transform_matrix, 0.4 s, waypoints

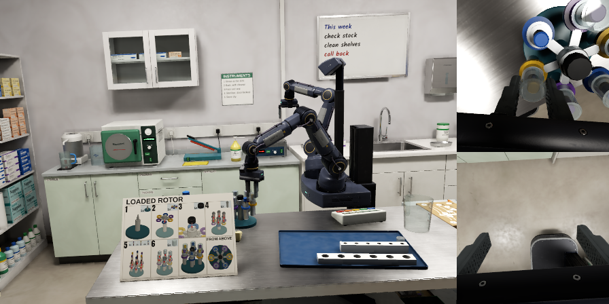R 170 -494 423, 1 -28 -96, -100 -4 0, 110. L 518 398 146, 0 0 -100, 80 -61 0, 31. Base. Camera 662 2105 690, -2 -98 -19, -100 3 -4
right matrix: 0.036 -0.999 0.006 0.170 -0.961 -0.036 -0.276 -0.494 0.276 0.004 -0.961 0.423; gripper: 0.110
left matrix: 0.605 0.796 -0.001 0.518 0.796 -0.605 0.004 0.398 0.003 -0.004 -1.000 0.146; gripper: 0.031
base: 0.000 0.000 0.000

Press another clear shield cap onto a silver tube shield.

right matrix: 0.035 -0.999 0.007 0.169 -0.960 -0.036 -0.277 -0.495 0.277 0.003 -0.961 0.423
left matrix: 0.606 0.796 -0.001 0.517 0.796 -0.606 0.004 0.397 0.003 -0.003 -1.000 0.135; gripper: 0.000
